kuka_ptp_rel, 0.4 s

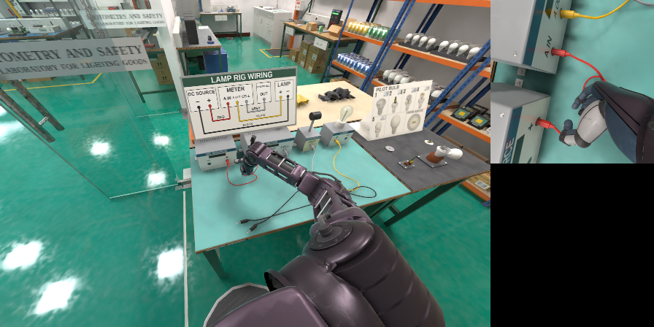R joints 24 47 -26 89 44 -68 156, 559 -308 870, 76 41 -51, -26 -53 -81, 12, tips 14 22 91, 14 57 92, 5 37 62, -8 34 55, -18 33 50. Torso joints 717. Base. Camera 119 -40 1438, 55 -39 -73, -57 -82 0

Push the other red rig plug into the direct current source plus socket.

PTP_REL {A1 0.43, A2 -0.47, A3 -0.41, A4 0.45, A5 -0.85, A6 -0.76, A7 0.71}
GRIP(12.0)
SET_base({forward -25.4, left -68.1, turn_left -0.08})
